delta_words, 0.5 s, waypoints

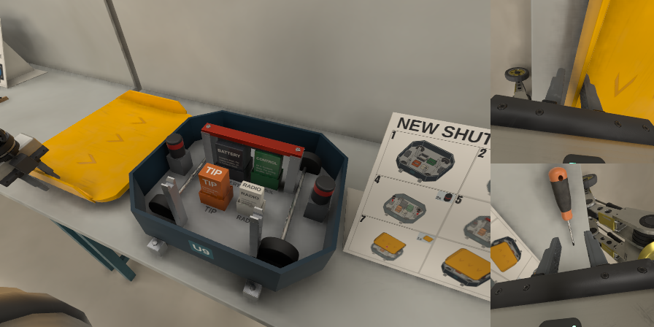R 392 357 5, -26 96 -7, -40 -17 -90, 38. L -512 445 382, 7 98 17, 40 -18 90, 24. Base. Head 20 45. Camera 486, 0 71 71, 100 0 0

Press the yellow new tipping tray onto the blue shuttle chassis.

R right 0 tipaway 0 L right 14 down 1 ccw 1 B500500500
